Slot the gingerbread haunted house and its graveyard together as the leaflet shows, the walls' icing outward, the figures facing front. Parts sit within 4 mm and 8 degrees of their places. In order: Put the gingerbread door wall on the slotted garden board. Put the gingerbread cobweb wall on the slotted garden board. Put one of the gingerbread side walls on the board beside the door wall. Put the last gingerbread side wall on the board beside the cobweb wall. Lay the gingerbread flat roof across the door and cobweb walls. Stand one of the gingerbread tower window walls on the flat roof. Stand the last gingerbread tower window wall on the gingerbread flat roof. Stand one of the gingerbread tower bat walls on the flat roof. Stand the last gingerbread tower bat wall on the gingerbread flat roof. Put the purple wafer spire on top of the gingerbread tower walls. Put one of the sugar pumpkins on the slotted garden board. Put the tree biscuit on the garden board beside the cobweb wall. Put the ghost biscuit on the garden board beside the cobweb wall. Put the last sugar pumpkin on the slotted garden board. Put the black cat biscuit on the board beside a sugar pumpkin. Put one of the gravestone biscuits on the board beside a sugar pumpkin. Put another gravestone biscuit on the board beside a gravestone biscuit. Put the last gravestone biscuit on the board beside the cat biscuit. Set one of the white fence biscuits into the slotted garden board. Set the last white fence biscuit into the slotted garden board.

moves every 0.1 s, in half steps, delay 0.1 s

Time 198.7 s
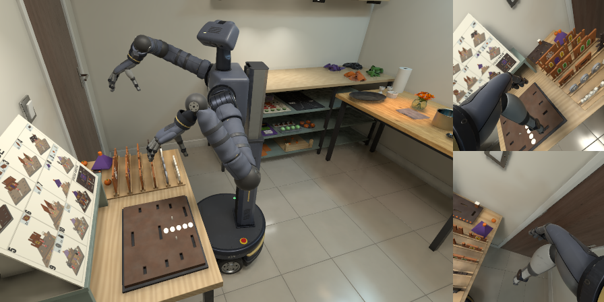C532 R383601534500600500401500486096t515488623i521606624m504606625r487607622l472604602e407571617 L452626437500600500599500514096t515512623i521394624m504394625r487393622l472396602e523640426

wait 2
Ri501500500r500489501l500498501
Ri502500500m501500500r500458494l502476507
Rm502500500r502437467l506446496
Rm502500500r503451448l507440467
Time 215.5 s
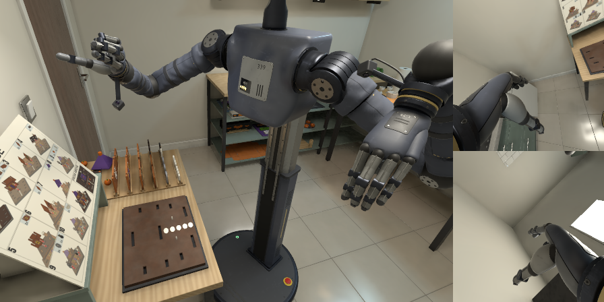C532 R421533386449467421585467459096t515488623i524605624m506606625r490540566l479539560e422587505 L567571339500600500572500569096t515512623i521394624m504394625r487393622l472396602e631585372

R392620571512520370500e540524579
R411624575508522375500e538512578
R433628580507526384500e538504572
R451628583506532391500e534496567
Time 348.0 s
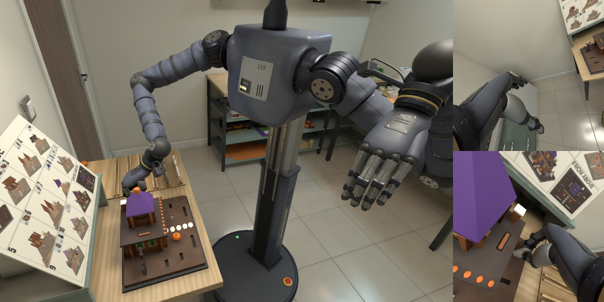C532 R424664418500600500405501468002t515538624i524554626m506555625r490543556l478542551e418581494 L567571339500600500572500569096t515512623i521394624m504394625r487393622l472396602e631585371

R500512500
R502508501
hold
R500502500
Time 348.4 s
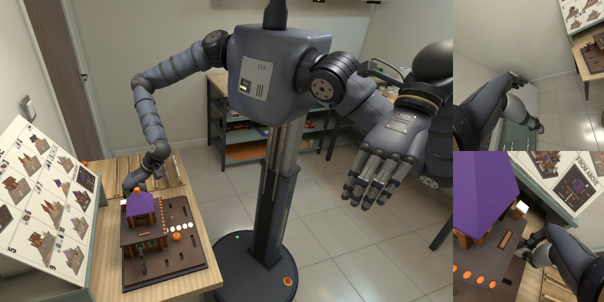C532 R424666418500600500405501468002t515538624i524554626m506555625r490543556l478542551e419582493 L567571339500600500572500569096t515512623i521394624m504394625r487393622l472396602e631585371

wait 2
Rt502508498i499496499m500497499
R500504500t500501500i500499500m500499500
R500502500t500499500i500501500m500501500
Rt500498500i500503500m500503500
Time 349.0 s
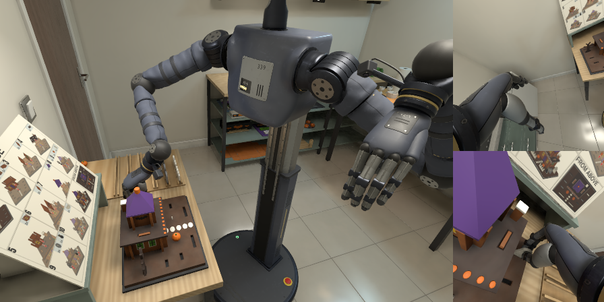C532 R424666418500600500405500468003t515537625i524555626m507556626r490543556l478542551e419582493 L567571339500600500572500569096t515512623i521394624m504394625r487393622l472396602e631585371

R500498500t500497500i500504500m500504500
R500492500t500493500i500508500m500507500r500499502l500499501
R496476505t500486500i500515500m500514500r500497503l501498503
R491462511502498501500t500485500i500516500m500515500r500498506l501498505e487472513
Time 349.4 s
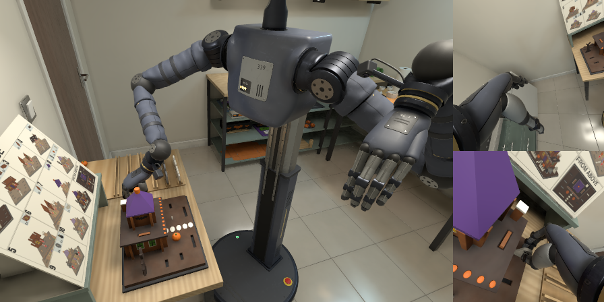C532 R424666418501600500405501468012t515533625i524560626m507561626r490543556l478541551e419582493 L567571339500600500572500569096t515512623i521394624m504394625r487393622l472396602e631585371

R473456532508496503500r500499504l500500504
R453462557514492505500i500505499r500500503l500500502
R433482580518488506500r500500502l500500502
R422504594521484506500r500500502e495456572
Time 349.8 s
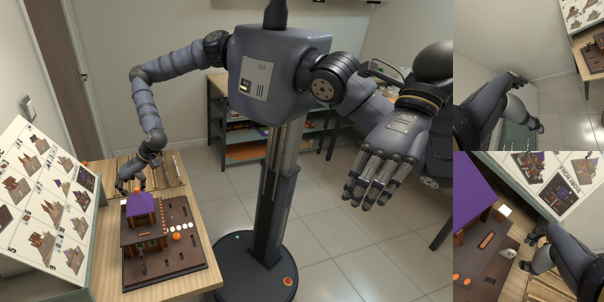C532 R416657428497600507407500464042t514518625i524576625m507575626r490540562l478540556e416573504 L567571339500600500572500569096t515512623i521394624m504394625r487393622l472396602e631585371

R416514602521484509500r500500502l500500502e502462570
R416514602521484512500r500500502e507468566
R415514596521484512500r500500502e509474557
R407514590520486510500l501500501e509476547
